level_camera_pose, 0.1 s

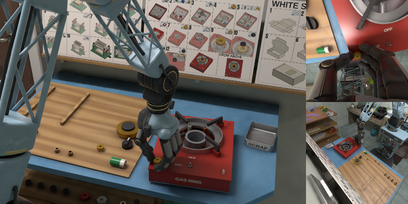R 13 770 879, 0 100 -1, 87 0 -48, 18, tips 0 -21 175, 30 14 176, 0 21 179, -30 16 176. Camera 857, 0 55 84, 100 0 0
R503692470500600499587500452018t500500500i500500500m500500500r500500500

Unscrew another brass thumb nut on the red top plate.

R503693470499600500600501494003t500509497i500499500m500490497
